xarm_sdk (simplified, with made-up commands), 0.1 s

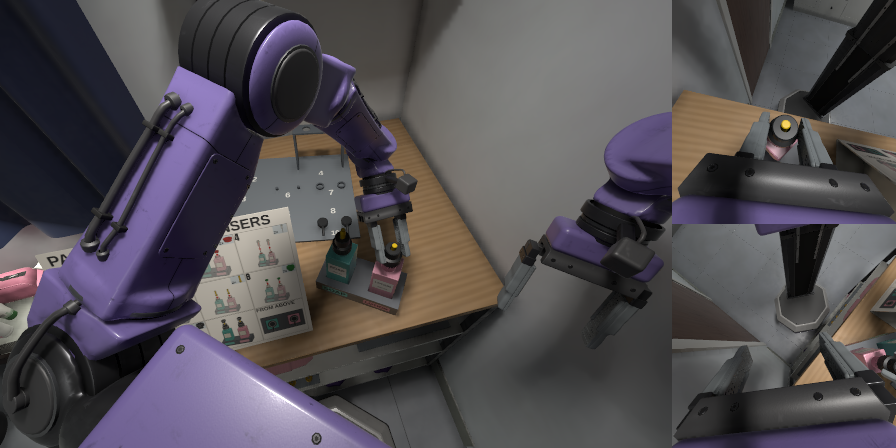R 362 -146 312, -48 0 -88, 0 100 0, 94. L 435 77 187, -51 -51 -69, -71 70 0, 40. Base. Head 28 54. Camera 115 34 699, 52 27 -81, 46 -89 0
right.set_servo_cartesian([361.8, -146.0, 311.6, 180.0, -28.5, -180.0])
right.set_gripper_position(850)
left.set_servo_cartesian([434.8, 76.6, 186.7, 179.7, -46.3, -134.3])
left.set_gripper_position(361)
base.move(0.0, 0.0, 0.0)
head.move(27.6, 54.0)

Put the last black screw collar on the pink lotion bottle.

right.set_servo_cartesian([361.8, -145.9, 311.7, 180.0, -28.5, -180.0])
left.set_servo_cartesian([434.1, 76.3, 185.6, 179.7, -46.3, -134.3])
left.set_gripper_position(272)
base.move(-0.1, -0.1, 0.0)
